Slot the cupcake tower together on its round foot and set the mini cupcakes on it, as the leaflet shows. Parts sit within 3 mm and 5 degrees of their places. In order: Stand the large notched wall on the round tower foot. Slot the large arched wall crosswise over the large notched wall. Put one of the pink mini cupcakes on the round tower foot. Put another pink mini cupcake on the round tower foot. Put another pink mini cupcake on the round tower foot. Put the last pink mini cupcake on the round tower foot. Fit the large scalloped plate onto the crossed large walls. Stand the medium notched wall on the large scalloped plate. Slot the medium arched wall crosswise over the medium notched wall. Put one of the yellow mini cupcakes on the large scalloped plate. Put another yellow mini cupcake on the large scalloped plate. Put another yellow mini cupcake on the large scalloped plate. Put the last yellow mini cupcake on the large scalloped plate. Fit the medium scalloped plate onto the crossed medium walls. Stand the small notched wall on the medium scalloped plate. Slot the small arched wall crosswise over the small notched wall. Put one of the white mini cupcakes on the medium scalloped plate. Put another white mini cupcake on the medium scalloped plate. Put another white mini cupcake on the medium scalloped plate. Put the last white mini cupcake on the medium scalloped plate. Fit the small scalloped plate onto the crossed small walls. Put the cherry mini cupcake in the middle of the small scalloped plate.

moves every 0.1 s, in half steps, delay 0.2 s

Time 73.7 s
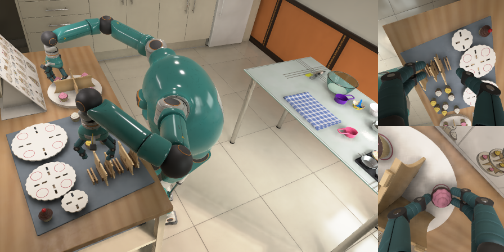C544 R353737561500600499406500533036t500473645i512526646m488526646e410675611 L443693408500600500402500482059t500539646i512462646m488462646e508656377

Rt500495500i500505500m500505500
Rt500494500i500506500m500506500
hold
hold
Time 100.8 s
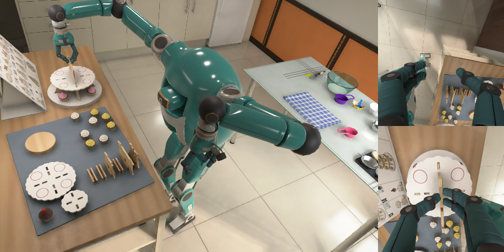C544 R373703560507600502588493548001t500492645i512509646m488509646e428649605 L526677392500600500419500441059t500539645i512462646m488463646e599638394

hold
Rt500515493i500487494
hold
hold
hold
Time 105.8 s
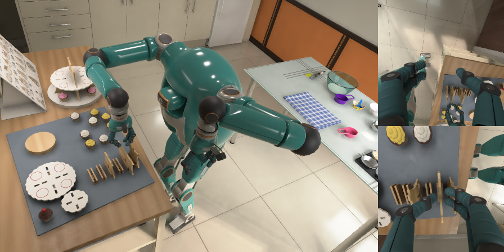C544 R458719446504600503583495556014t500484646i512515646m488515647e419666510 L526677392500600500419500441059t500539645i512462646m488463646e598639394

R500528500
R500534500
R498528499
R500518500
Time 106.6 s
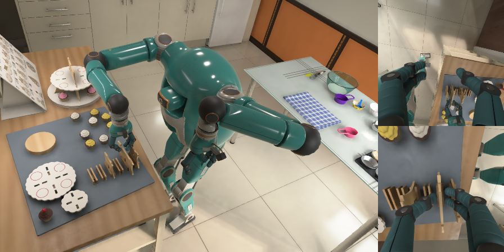C544 R458726446504600503583495556014t500484646i512515646m488515647e419670510 L526677392499600500419500441059t500539645i512462646m488463646e599639394

Rt500506500i500496500m500495500
Rt500506500i500495500m500495500
Rt500501500m500497500
Ri500498500m500500499
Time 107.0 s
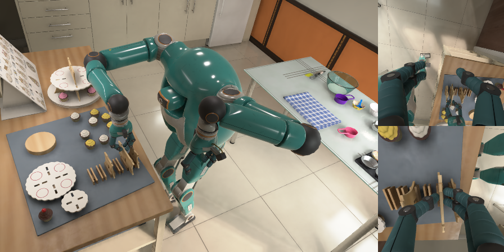C544 R458726446504600503583495556006t500488646i512512646m488511647e419670510 L526677392499600500419500441059t500539645i512462646m488463646e599639394

Rt500508496i500496498m500495497
Rt500515493i500493496m500491496
Rt500518491i500489495m500487495
hold
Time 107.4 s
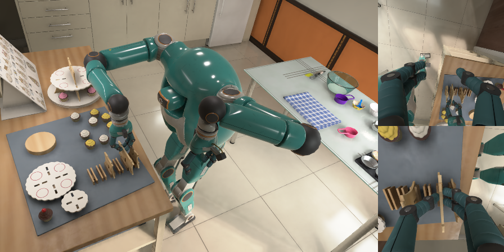C544 R458726446504600503583495556003t500490646i512510647m488510646e419670510 L526677392499600500419500441059t500539645i512462646m488463646e599639394

hold
R500476500
R496450505500498500500
R482436522500492500500
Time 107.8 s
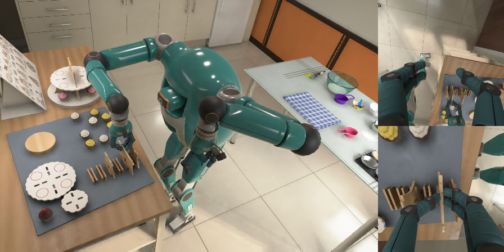C544 R458726446504600503583495556001t500492645i512510646m488510647e419670510 L526677392499600500419500441059t500539645i512462646m488463646e599639394

R466438542501484498500
R447448560501476498500
R439462574500470500500
R435470579500468500500
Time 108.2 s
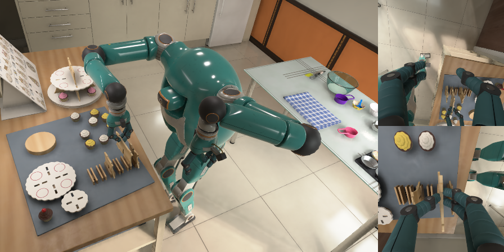C544 R454714451504600503579495561001t500492645i512510646m488509647e417664515 L527677392499600500419500441059t500539645i512462646m488463646e599639394

R434470580500468500500
R434470580503468500500e480470593
R434470580503468500500e487458594
R435468579500468500500e493466593
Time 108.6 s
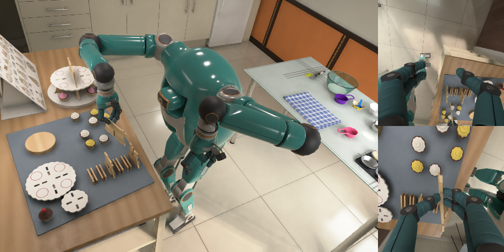C544 R442707465504600503565495576001t500492645i512510646m488509647e410661533 L526677392499600500419500441059t500539645i512462646m488463646e599639394

R435470579500468500500
R433468577502468501500
R433470577502468501500
R435470579500468500500
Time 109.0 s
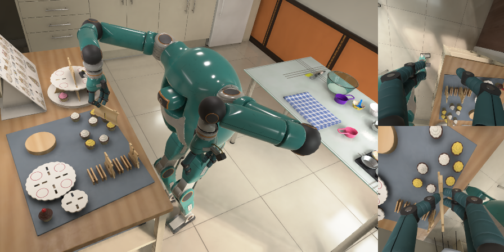C544 R426700484503600504543495590001t500492645i512510646m488509647e408654554 L526677392499600500419500441059t500539645i512462646m488463646e599638394

R434468580503468500500
R434468580502468501500
R435470579502468501500
R435470579500468500500
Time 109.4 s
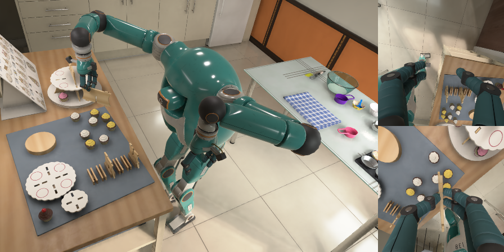C544 R412693501501600505521495598001t500492645i512510646m488509647e410652571 L526677392499600500419500441059t500539645i512462646m488463646e599638394

R435470579500468500500
R434470580502468501500
R434468580502468501500
R435468579502468501500t500515493i500488495
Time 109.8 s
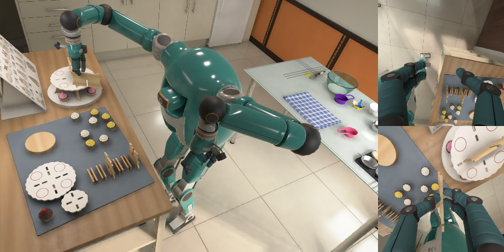C544 R398687518500600505497495600001t500492645i512510646m488509647e415649585 L526677392499600500419500441059t500539645i512462646m488463646e599638394

R435470579502468501500e521484531
R433472577502466501500
R435476576502466501500
R445500566502472501500
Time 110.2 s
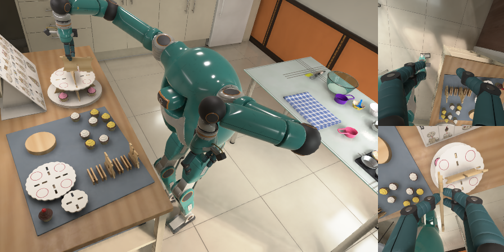C544 R384680535499600505474495596001t500492645i512510646m488509647e420646593 L526677392499600500419500441059t500539645i512462646m488463646e599638394

R457522552500478500500
R473538532500486500500
R489540514
R499528502
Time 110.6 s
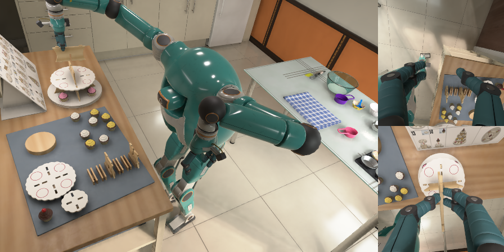C544 R372679550498600505455495589001t500492645i512510646m488509647e423646597 L526677392499600500419500441059t500539645i512462646m488463646e599638394

R500510500
hold
hold
R500504497506500499500
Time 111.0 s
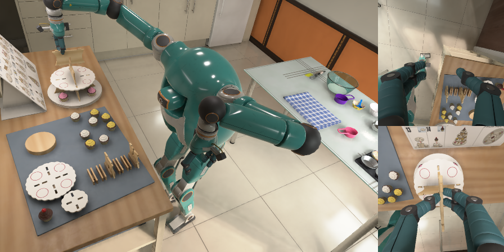C544 R370685551498600504452495588001t500492645i512510646m488509647e423647599 L526677392499600500419500441059t500539645i512462646m488463646e599638394

R501510496510500498500
R501516496
R500520497503500500500
R500528500
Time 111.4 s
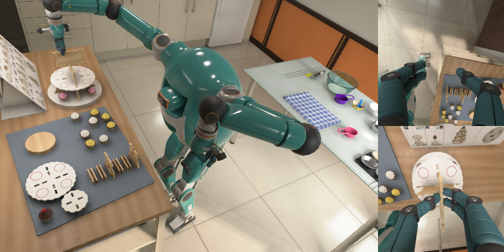C544 R370687551499600509452492588001t500492645i512510646m488509647e422648598 L526677392499600500419500441059t500539645i512462646m488463646e599638394

R500538500
R500548500
R501554498
R500548500
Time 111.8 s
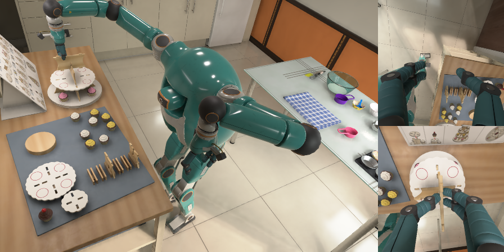C544 R370694551499600509452491588001t500492645i512510646m488509647e422649598 L526677392499600500419500441059t500539645i512462646m488463646e599638394

R500536500
R500524500
R500516500
R500512500
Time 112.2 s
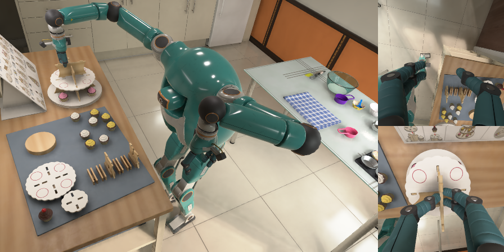C544 R370703551499600509452491588001t500492645i512510646m488509647e423651599 L526677392499600500419500441059t500539645i512462646m488463646e599638394

R500510500
R500506500m500487494
hold
hold
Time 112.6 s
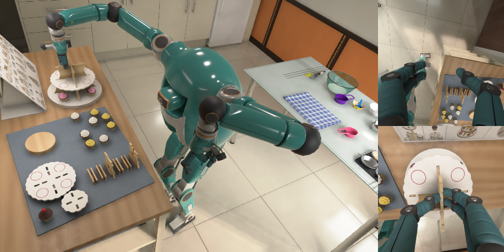C544 R370706551499600509452491588001t500492645i512510646m488509647e423652600 L526677392499600500419500441059t500539645i512462646m488463646e599638394

Rt500508497i500494498m500493498
Rt500501500i500499500m500500501
Rt500499500i500502500m500502500
R500502500t500497500i500503500m500503500
Rt500496499i500504499m500503499
Rt500494500i500505500m500504500
Rt500495500i500502500m500503500
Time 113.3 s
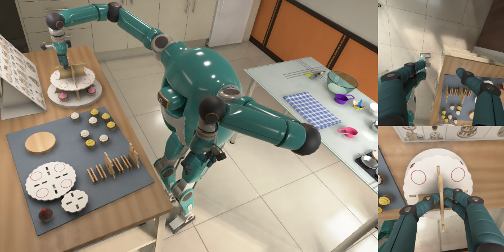C544 R370706551499600509452491588006t500489646i512512646m488512647e423652600 L526677392499600500419500441059t500539645i512462646m488463646e599638394

Rt500497500
hold
hold
R500474500
R503446497t500496500i500504501m500504500
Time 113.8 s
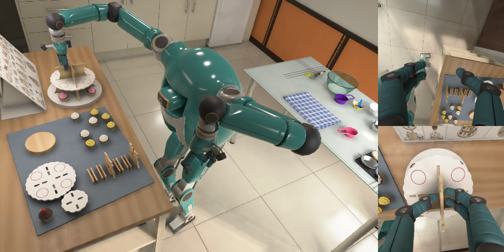C544 R370706551499600509452491588014t500484646i512515646m488515647e423652600 L526677392499600500419500441059t500539645i512462646m488463646e599638394

R517432488500506500500t500487500i500513501m500512500
R535438480500512500500t500480500i500520500m500520500
R553466471499524502500
R566498461497534500500
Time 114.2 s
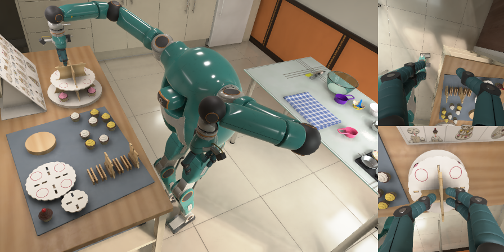C544 R372697550499600509454491588023t500479646i512519647m488519647e423650599 L526677392499600500419500441059t500539645i512462646m488463646e599638394

R574520455497538500500
R579530451497538500500i500502500e503492505
R582534451497538500500
R581534450494540501500
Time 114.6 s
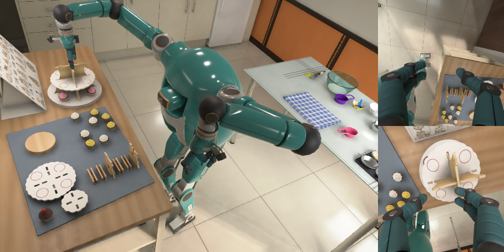C544 R385694542499600508474492596054t500463646i512535647m488535647e424648600 L526677392500600500419500441059t500539645i512462646m488463646e599638394

R573540449496540499500
R563540449496538499500
R545536452497538500500
R528530460497540500500
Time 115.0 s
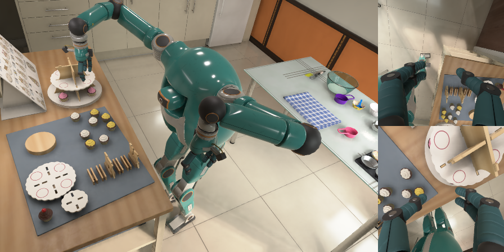C544 R402701531500600506503494600055t500463646i512536647m488536647e424648599 L526677392499600500419500441059t500539645i512462646m488463646e599638394

R517528464496540502500
R512530466496538502500
R511532465496538502500
R509534464497538500500
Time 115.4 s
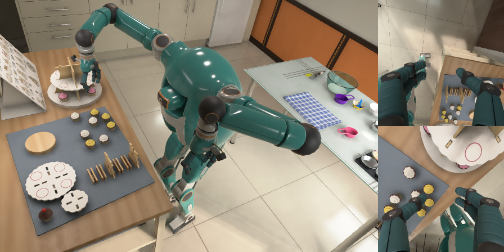C544 R409708522501600504531496595055t500463646i512536647m488536647e419652594 L526677392500600500419500441059t500539645i512462646m488463646e599638394

R506536468497538500500
R505540473496538502500
R505550475496528502500e490518481
R505558478499516502500
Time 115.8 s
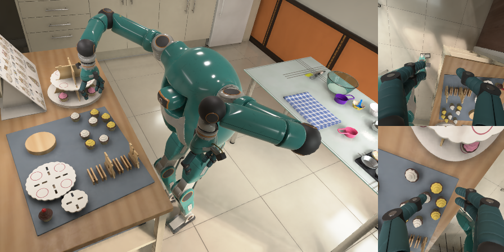C544 R411715515501600502554498584055t500463646i512536647m488536647e415657589 L526677392499600500419500441059t500539645i512462646m488463646e599638394

R503556484
R501548493500502500500
R500530497
hold
